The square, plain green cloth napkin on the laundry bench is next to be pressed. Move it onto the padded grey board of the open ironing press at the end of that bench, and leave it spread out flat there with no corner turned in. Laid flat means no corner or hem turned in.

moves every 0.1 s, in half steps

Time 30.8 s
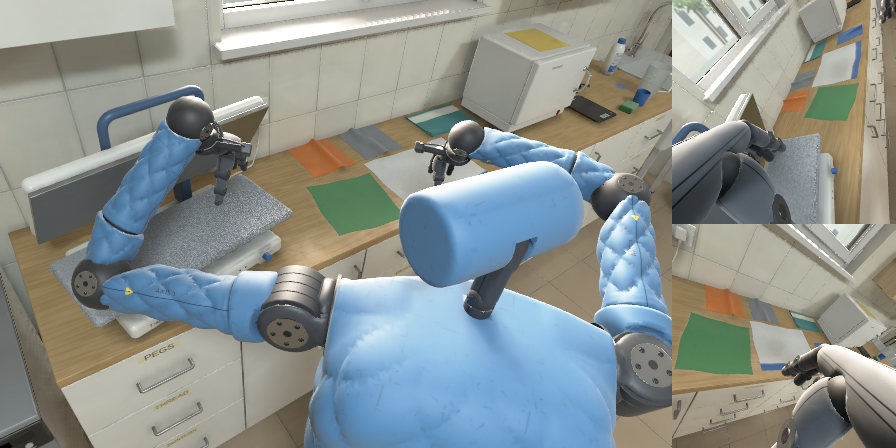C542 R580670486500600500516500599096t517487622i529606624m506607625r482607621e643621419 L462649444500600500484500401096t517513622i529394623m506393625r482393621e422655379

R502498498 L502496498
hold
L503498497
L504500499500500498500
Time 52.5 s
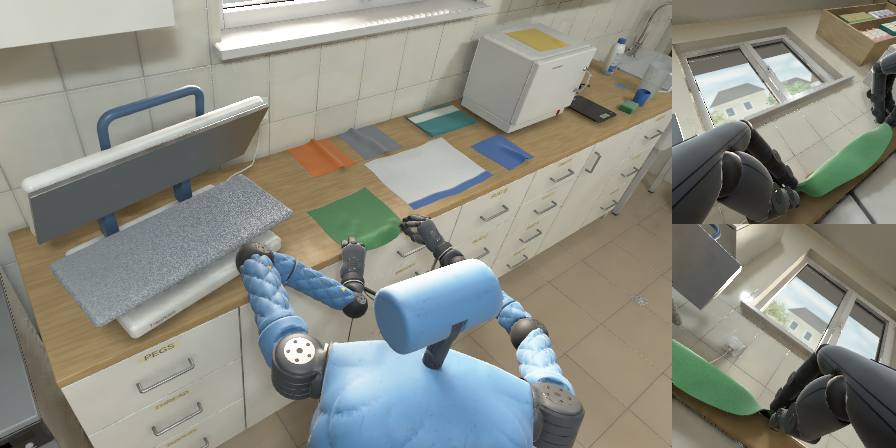C542 R582753538440542569472409531000t516538624i524552625m506553627r487548621e651745431 L540753508495550586504586450000t517464624i524449625m506451623r487453621e472718455

R496468501495500497500 L497468505492498502500i498524488
R496458499495500497500 L495456505494500499500e485470495
R495454497 L497454503494500499500t506465482m500506497e485468495
R498462498498500498500 L498460502494500499500t505472488i498519491m500504498e491474496
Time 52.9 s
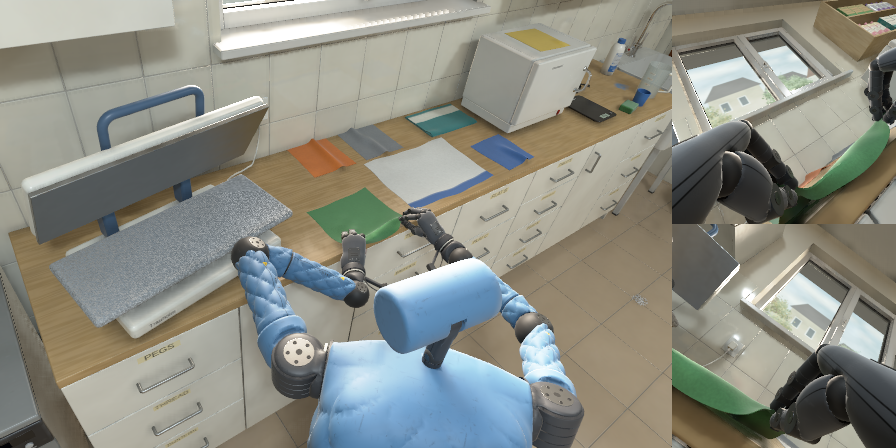C542 R581746538441545567470411534000t516538624i524552625m506553626r487548621e653740432 L539746509494555583504583445000t516462623i524449625m506453622r487453621e469712454

R500470500498500498500 L498470500494500499500t503479492i499515493m500502499
R500482498498500498500 L500482498t503483494i499513495m500501500
R500488498 L502490498
hold
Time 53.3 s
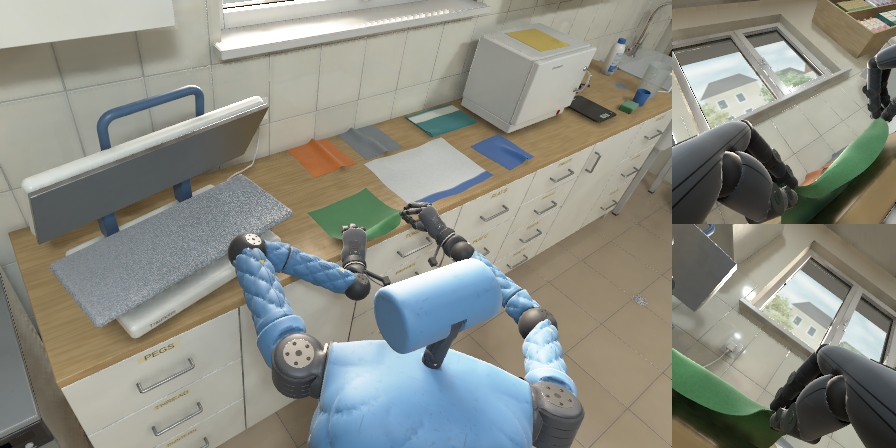C542 R581742539442547567470412536000t516538624i524552625m506553626r487548621e654737433 L539742510494558582504582442000t516463623i524449625m506452623r487453621e468710453

hold
hold
L500496498
hold
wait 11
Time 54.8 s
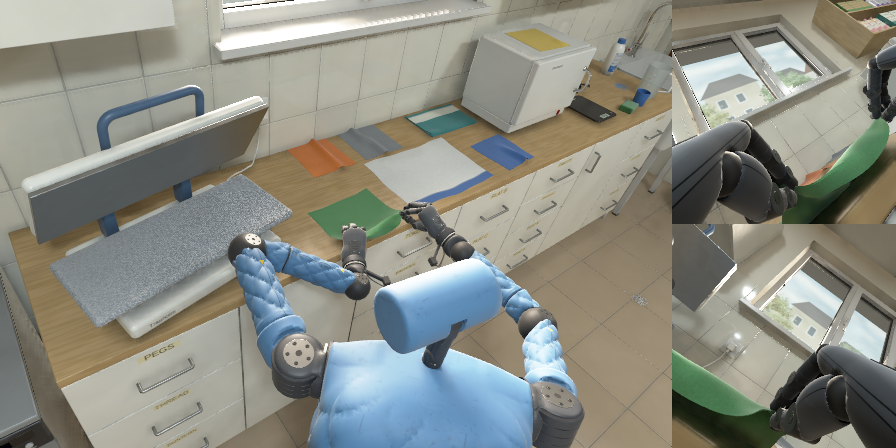C542 R581742539442547567470412535000t516538624i524552625m506553626r487548621e654737433 L539742510494558582504582443000t515462623i524449625m506452623r487453621e468709453

hold
hold
hold
hold
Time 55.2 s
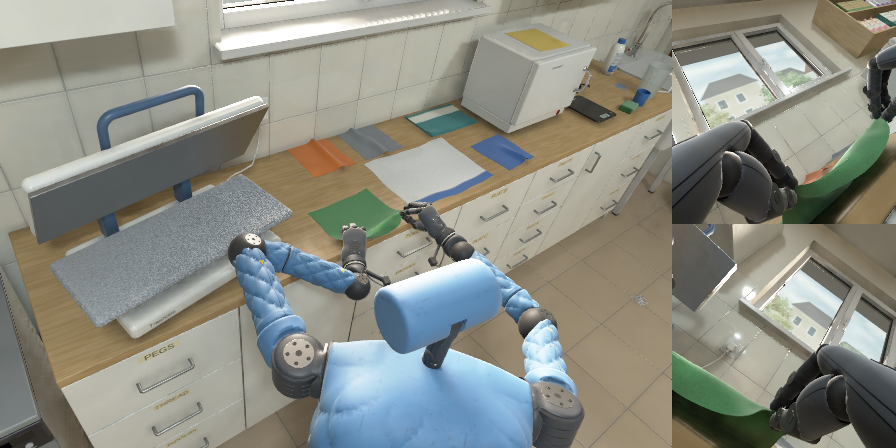C542 R581742539442547567470412535000t516538624i524552625m506553626r487548621e654737433 L539742510494558582504582443000t515462623i524449625m506451623r487453621e468709453

hold
hold
hold
hold
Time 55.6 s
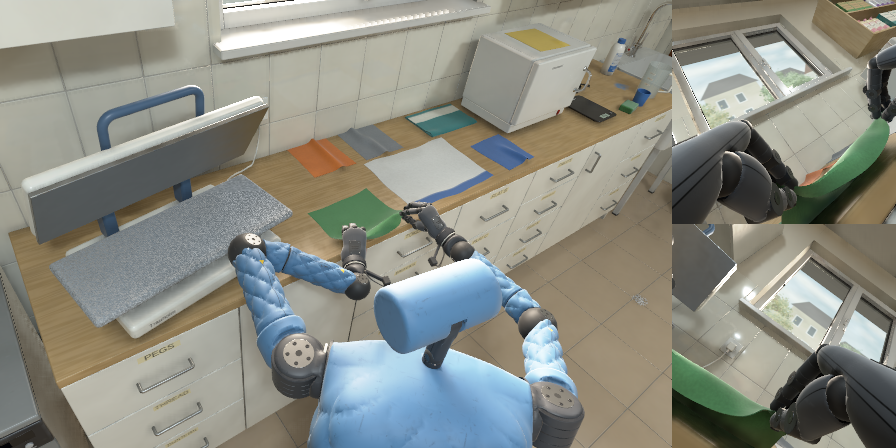C542 R581742539442547567470412535000t516538624i524552625m506553626r487548621e654737433 L539742510494558582504582443000t515462623i524449625m506451623r487453621e468709453

Lt504483494
hold
hold
hold
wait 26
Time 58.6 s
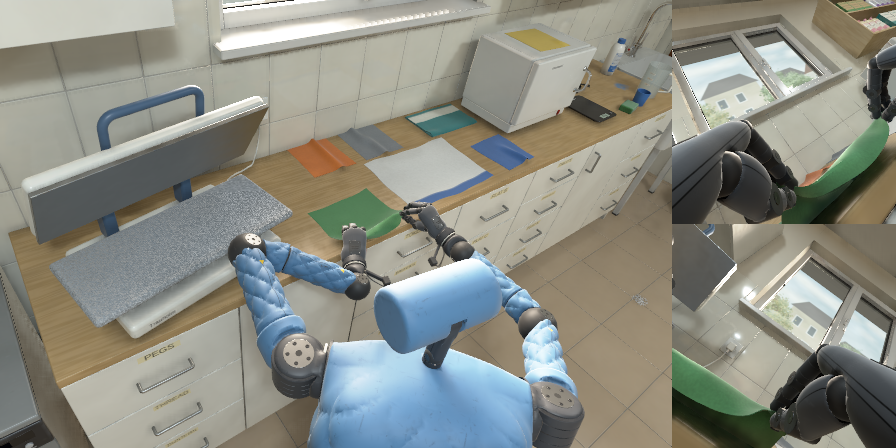C542 R581742539442547567470412535000t516538624i524552625m506553626r487548621e654737433 L539742510494558582504582443000t514462623i524450625m506451624r487453621e468709453

hold
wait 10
R490476494500500498500 L485478507494500499500
R478456493497500497500 L467456516490502500500
R470440492495498497500 L451440521487502499500t505481493i499514494e443462464
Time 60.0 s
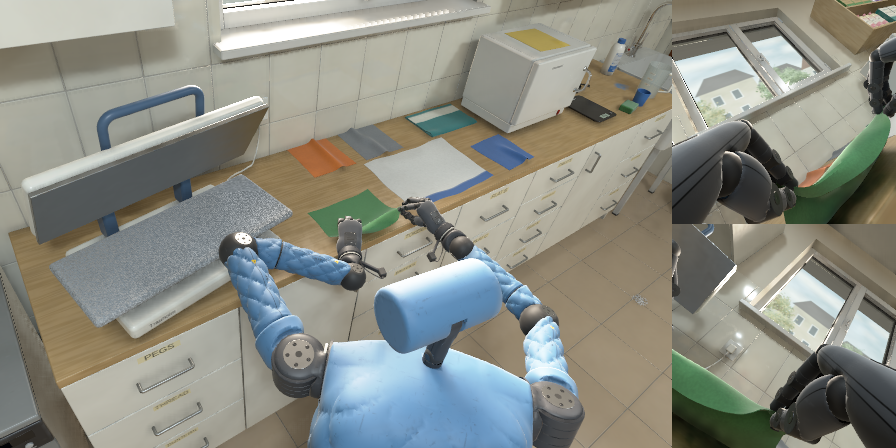C542 R577736538442549566468413537000t516538624i524552625m506553626r487548621e654734433 L534736512495562578504579438000t514462623i524450625m506451624r487453621e463707450

R465438491495498497500 L447436528485502499500t504483494i499513495e448460460
R465440491497498497500 L442438535485502499500t505481493i499514494m500504498e450470458
R461446490497498497500 L439442540489502498500e454478459
R459450493495498497500 L439450546494502499500e464482465
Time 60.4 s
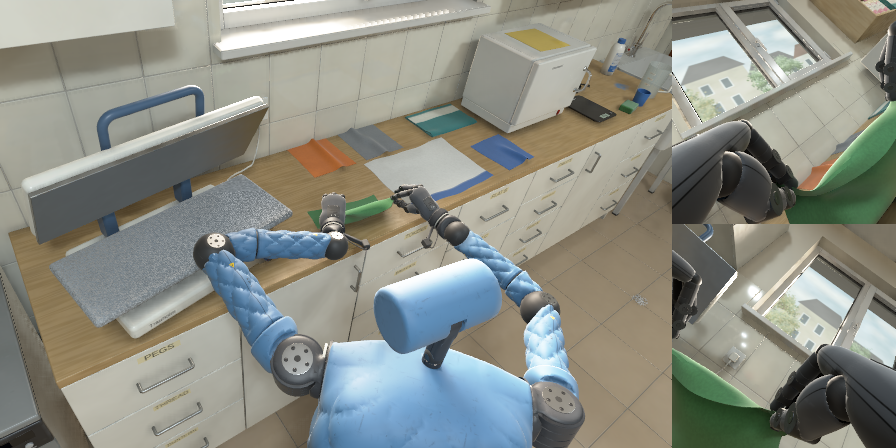C542 R569724537443552563465415539000t516538624i524552625m506553626r487548621e652725436 L521724521497569572504572431000t514461623i524449625m506450624r487453621e451699441

R457452491495498497500 L440454552496502501500t504483494i499513494m500503498
R459456491497498497500 L442456554496500501500t505482493i499514494m500504498
R457456489497498497500 L447454555496500499500t505478492i499517493m500505498
R459456489497498497500 L453456556496502499500t506475489i498519491m500507497
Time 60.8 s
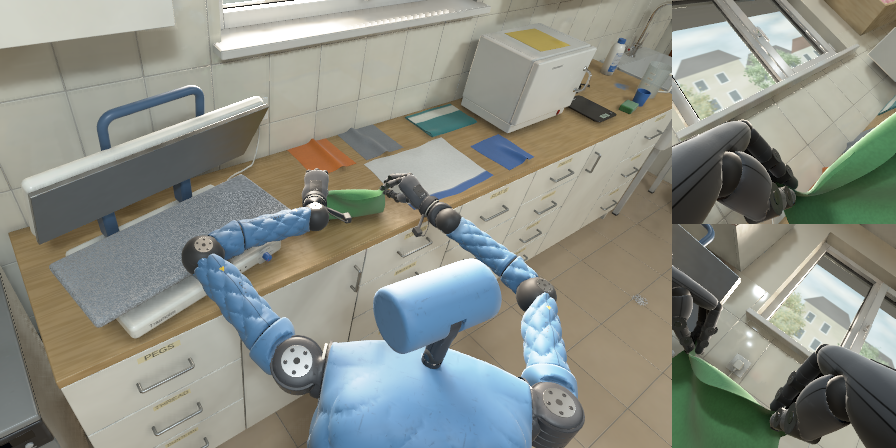C542 R559715536443555561462417541000t516538624i524552625m506553626r487548621e647715439 L508715534497572569503570428000t514461623i524449625m506450624r487453621e446697436

R456458487 L455458557t506472487i498521490m500508496
R450460487498498498500 L456458559498502500500t507469484i498523489m500509495
R443460484497496497500 L456460559496502501500t508466482i498525488e519480510
R434460482497496497500 L456462559496504501500e521476512
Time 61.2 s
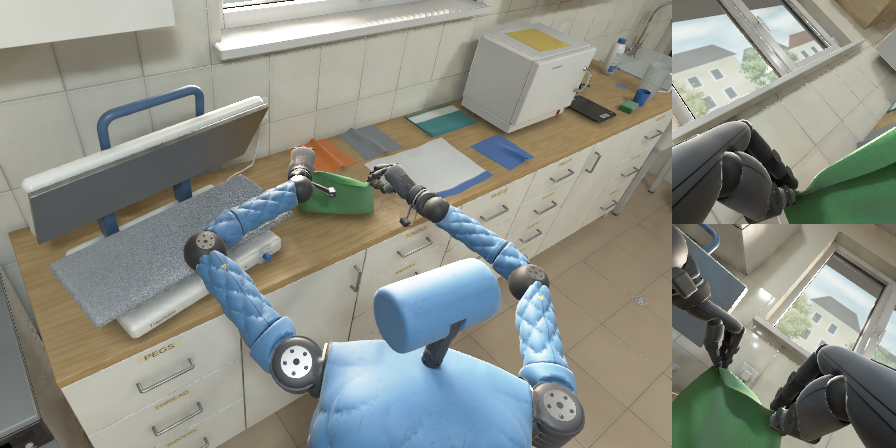C542 R547706533443558558459418541000t516539624i524552625m506553626r487548621e639706440 L498707548499574567501567426000t514460623i524449625m506450624r487453621e448694436

R427466477497496497500 L456464559498504500500m500510495
R424474474497494497500 L458474552498504500500
R426478469497494497500 L459480536496504501500
R430490460497492497500 L451490503496504501500t508465482
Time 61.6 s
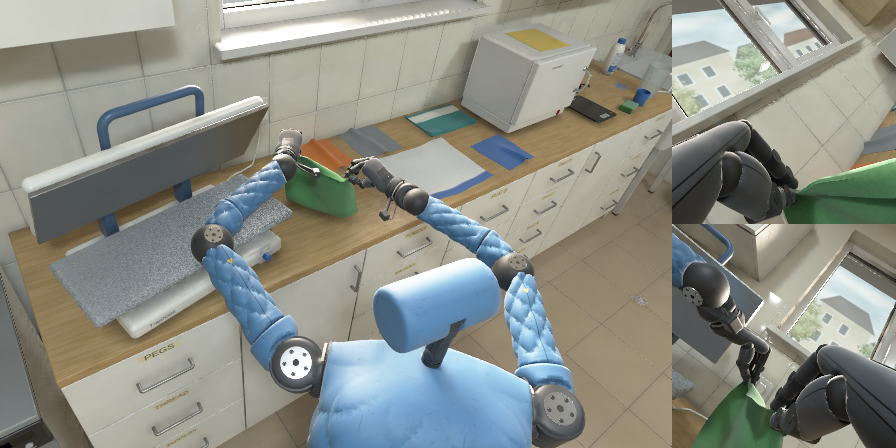C542 R529702528442561554455421541000t516539624i524553625m506552626r487548621e626696439 L488702558501576565498565424000t514460623i524450625m506450624r487453621e451691438

R434504451498490498500 L442502472498504502500
R440514450500490500500 L438514452497504503500
R446522451500490500500 L438520444497504503500
R452522451500490500500 L440520442497504503500e453518447
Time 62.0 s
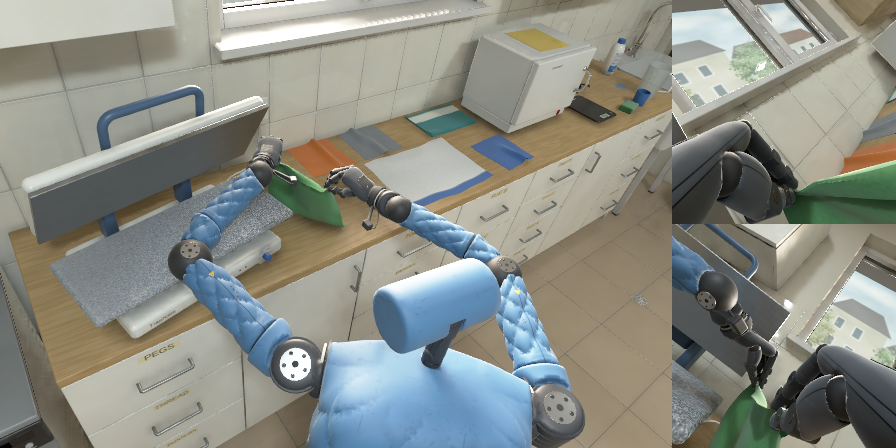C542 R516706519439562549452421539000t516539624i524553626m506552626r487548621e620700440 L474706548502578563495563423000t514460623i524449625m506450624r487453621e441694429

R452520449500490502500 L441520439495504503500
R452518449500490502500 L441520439495504503500
R452518451500490500500 L441522439495504503500
R454516449500488500500 L443516437495504503500
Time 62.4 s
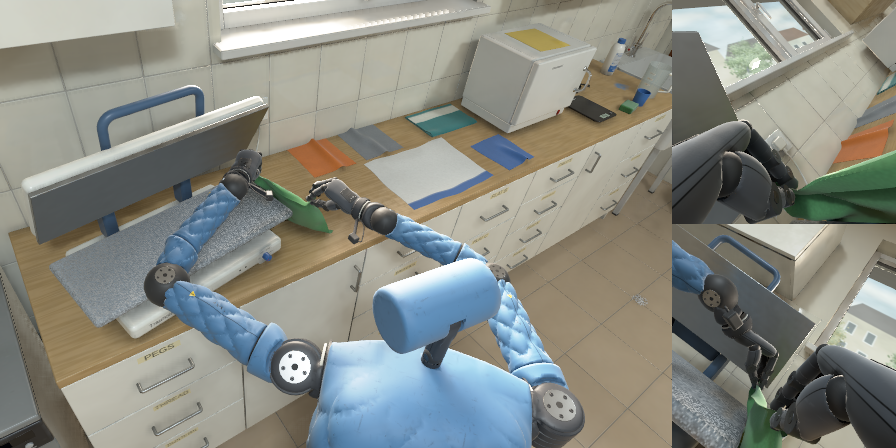C542 R504710508435561544449421535000t516539624i524553626m506552626r487548621e615707440 L461711535502580560491560421000t514460623i524449625m506450624r487453621e432700416

R455512446500488500500 L444512433493506504500
R457510446500488500500 L448510432493506504500
R458508448500488500500 L448510432493506504500
R458508448500488500500 L449510429493508504500
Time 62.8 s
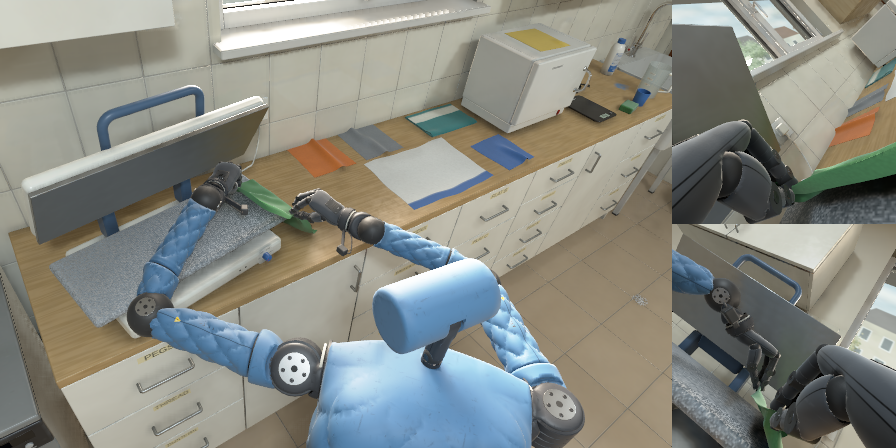C542 R494713497431562538446421530000t516539624i524553625m506552626r487548621e611710439 L449713520503582557486557419000t513460623i524449625m506450624r487453621e426709403

R459508446500490500500 L449510429495508503500
R461508443500490500500 L451508429495506503500
R461508443500490500500 L453508428493506504500e497546458
R463508445500490500500 L458508431493506504500e498544462
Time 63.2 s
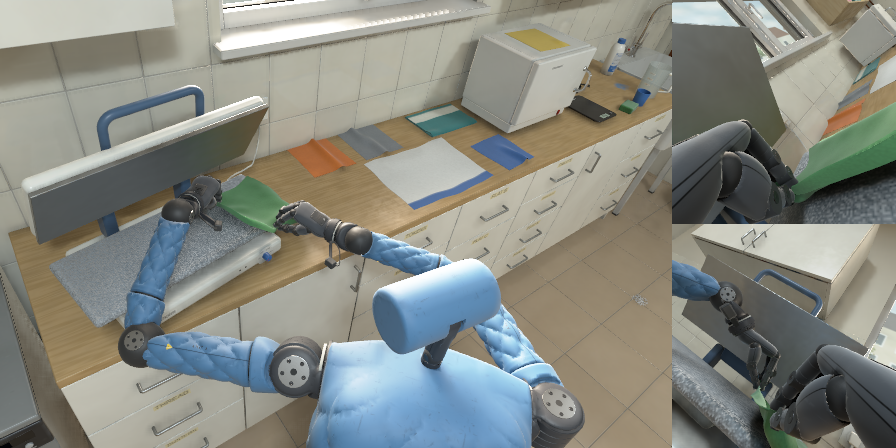C542 R484715485429562533444421526000t516539624i524553625m506552626r487548621e605713438 L437716505504584553481553417000t513460623i524449625m506450624r487453621e423719391

R470508447500492500500 L466508438495506503500
R478504456500492502500 L472506449494506501500
R484504467 L481504461494504501500
R492512481500498500500 L491512479
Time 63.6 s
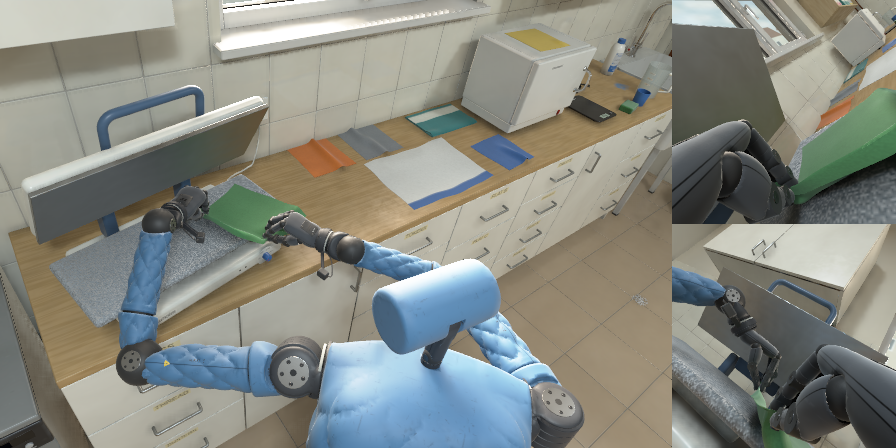C542 R479717477427561530444421524000t516539624i524553625m506552626r487548621e602717437 L432718496505586551478550417000t513460623i524450625m506450624r487453621e423725385

R501518496 L501520496t508468484i498523489m500510495
R508522508 L506522507t507475489i498518492m500507496
R509522514 L509520512t506482493i499514494m500505497
R509518514 L509518514t505483494i499513495m500505498
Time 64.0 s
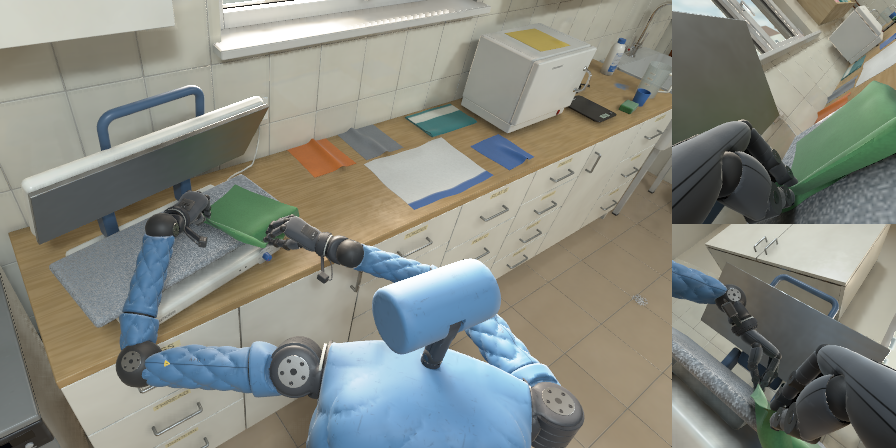C542 R480723480427561530443421524000t516539624i524553625m506552626r487548621e602720437 L433723498505586550478550416000t513460623i524449625m506449625r487453621e423725384

R509512512 L507514515
R508508510 L504510509t506480492i499516493m500507497
R505504503 L503504505t506481493i499515494
R502500500 Lt506480492i499516493
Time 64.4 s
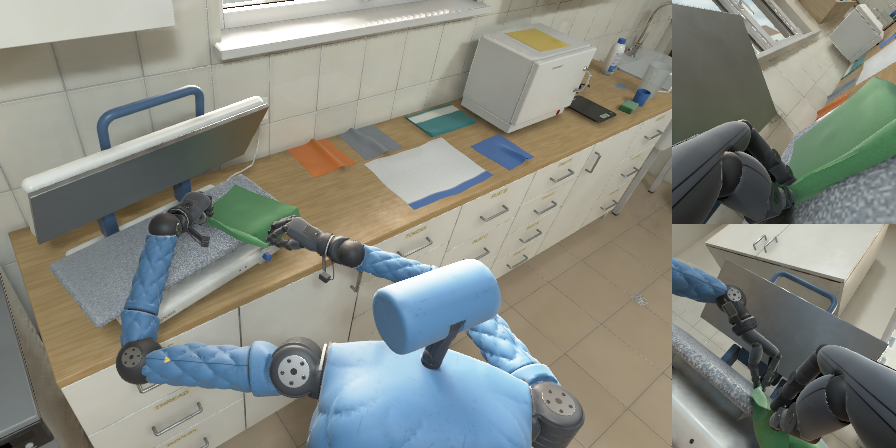C542 R481725482427561530443421524000t516539624i524553625m506552626r487548621e602720437 L433725500505586550478550416000t513460623i524449625m506448625r487453621e423724385

L504502499t506476490i499518492m500509495
Lt507473488i498520491m500510495
Lt507470485i498522489m500511494
Lt508467483i498524488m500512494
Lt508465481i498525487m500512493
R503496497
hold
R503496497
R503496497
hold
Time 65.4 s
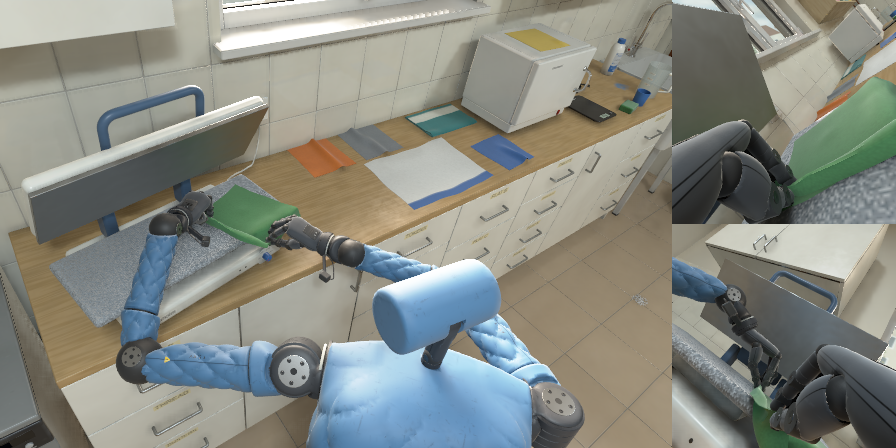C542 R481725482427561530443421524000t516539624i524553625m506552626r487548621e602720437 L433725500505586550478550416000t513459623i524449625m506449625r487453621e423724385

hold
R496498480500496500500 L496498480
R490500463500494502500 L490494463e503522485
R486500454502494502500 L486494456t509466482e504528481
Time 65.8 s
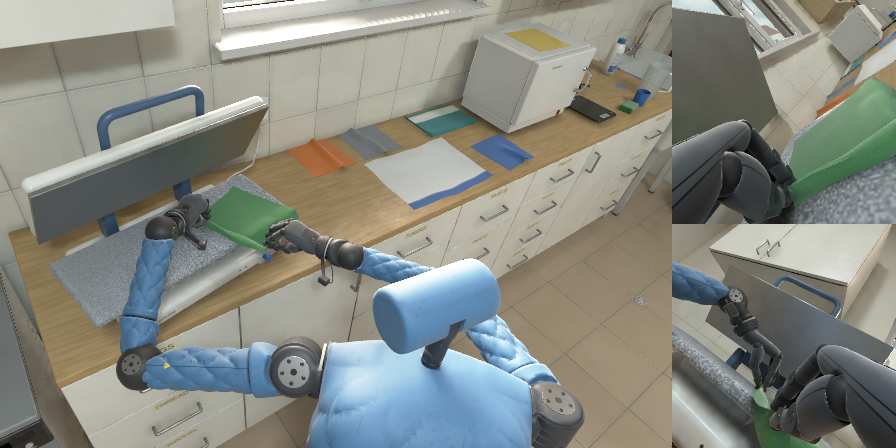C542 R479725478426561528443421522000t516539624i524553625m506552626r487548621e602721437 L432724496505586550478550416000t513459623i524449625m506449625r487453621e424727383

R486500454502492500500 L486496456
R488498456500492500500 L486498456
R489498459500494502500 L487496458
R490500465500494502500 L488496464
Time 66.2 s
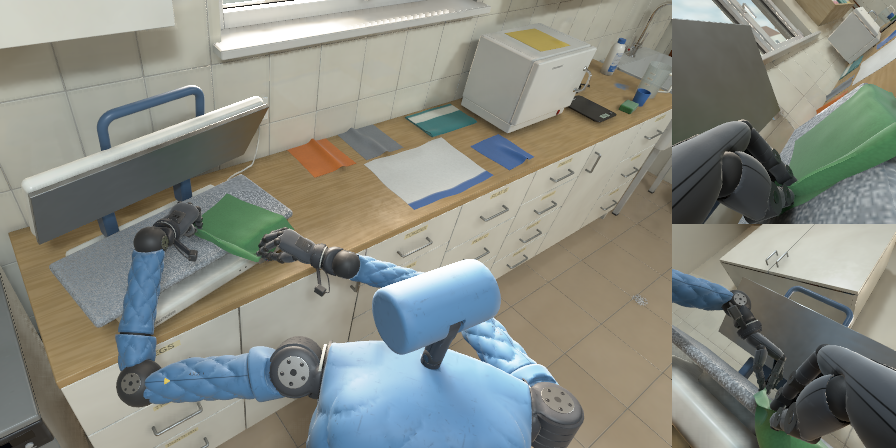C542 R476725469424560525443420518000t516539624i524553625m506552626r487548621e601725436 L428724487505586550478550416000t513459623i524449625m506449625r487453621e425732377

R494500473 L492498473
L497500488t508469484i498523489m500511494
R504500499 L502502502t507475489i498519491m500509495
R505500503 Lt506482494i499515494m500507497
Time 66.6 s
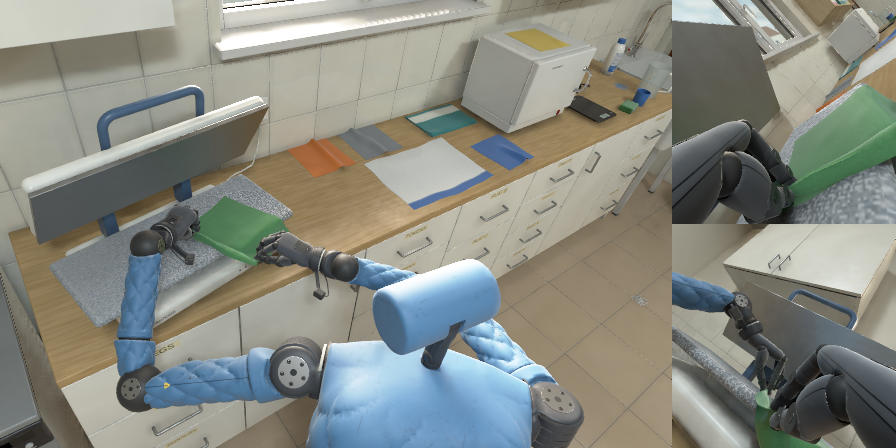C542 R475726467424560524443420518000t516539624i524553625m506552626r487548621e601726436 L428725485505586550478550416000t513460623i524449625m506449625r487453621e425733375

Lt506479491i499517493m500508496
Lt507475489i498519491m500509495
Lt507472486i498521490m500510494
R502494498 L502498500t508467483i498524488m500512493
R501480496500498500500 L502486498t508466482i498525487
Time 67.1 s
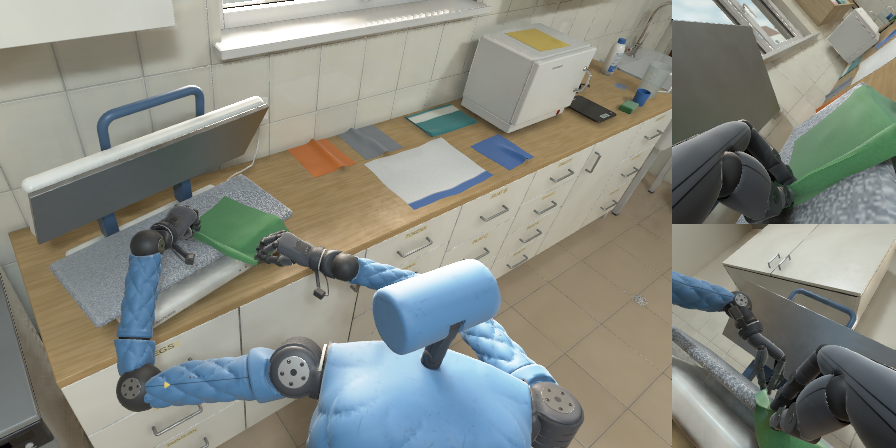C542 R475725467424560524443420518000t516539624i524553625m506552626r487548621e601726436 L428724485505587550478550416000t513459623i524449625m506449625r487453621e425733375

R502464491500498502500 L501472494
R501454487500498502500 L499458488t508469484i498523489m500511494e498494511
R500454482500496502500 L498454480t507475489i498519491m500509495e499496513
R498466474501494504500 L496464472t506483494i499515494m500507497
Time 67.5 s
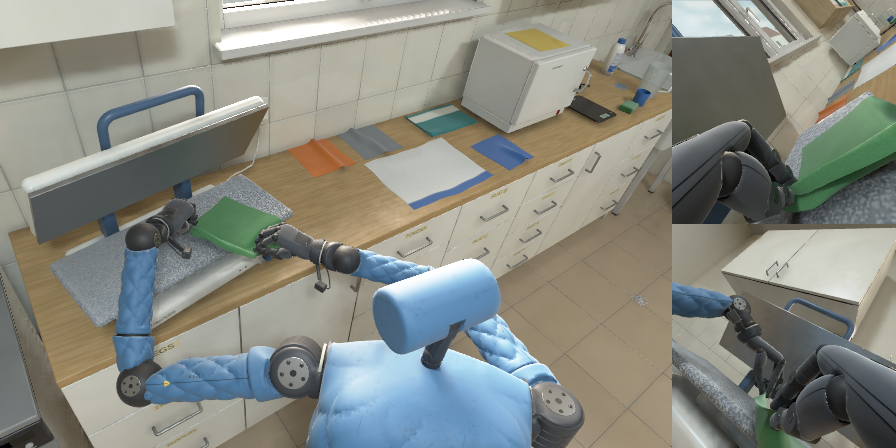C542 R475717464422559522443419516000t516539624i524553625m506552626r487548621e601719437 L427716482505586550478550416000t513459623i524449625m506449625r487453621e425732377

R497482468501492506500 L495480466t505484495i499514495m500506497
R497500468501490506500 L494498464t506482493i499515494m500507496
R496516466501492504500 L494514464t506478491i499517493m500508496
R497524470500494502500 L495524466t507474489i498519492m500509495
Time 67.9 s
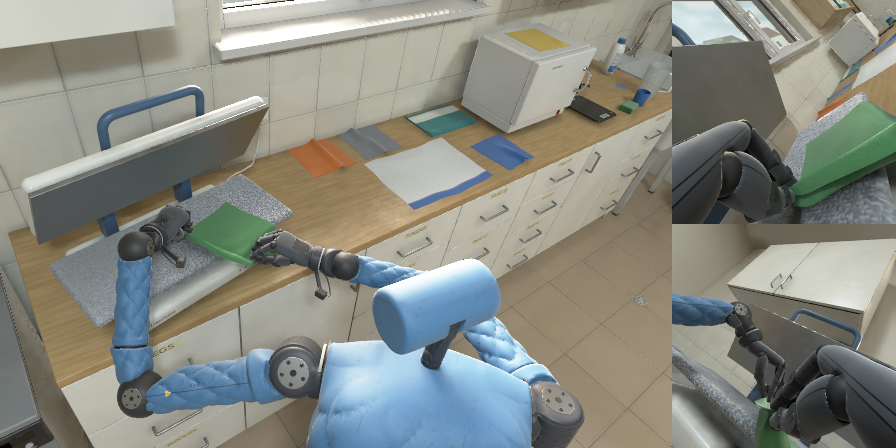C542 R473718458419556518445417513000t516539624i524553625m506552626r487548621e601722436 L425718475505586550478550416000t513460623i524449625m506449625r487453621e426735373

R499524476 L496524472t507471486i498521490m500510494
R500520482 L498518480t508468484i498522489m500511494
R499512488 L499512488t508469485e505514497
R500504492 Lt507476490i499518492m500508495
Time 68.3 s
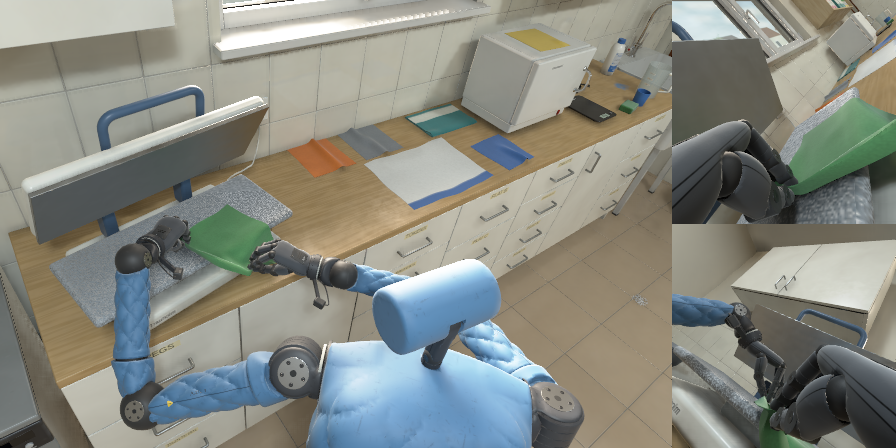C542 R473722455419556517445417512000t516539624i524553625m506552626r487548621e600728435 L424722471505586550478550416000t513459623i524449625m506449625r487453621e428739369

L502500498t506483494i499514495m500506497
R503498497 Lt505484494
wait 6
Rt505535483i498480491m500489494r500503500
Rt502513493i500499498m500503498r499511501
